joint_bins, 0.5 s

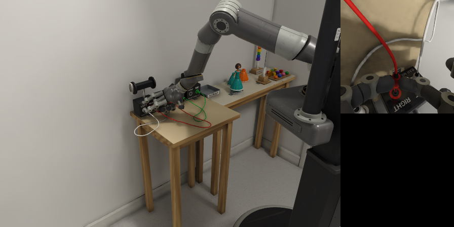R joints -56 62 -29 96 -47 -46 30, 616 478 44, 32 61 -73, -27 80 54, 5, tips 0 -17 159, 30 91 178, 0 12 162, -30 91 178. Torso joints 789. Camera -629 768 703, 85 -24 -47, -29 -96 -4

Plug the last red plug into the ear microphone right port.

132 131 129 119 119 130 136 0 128 130 127 128 130 127 128 124 125 128 130 127 128
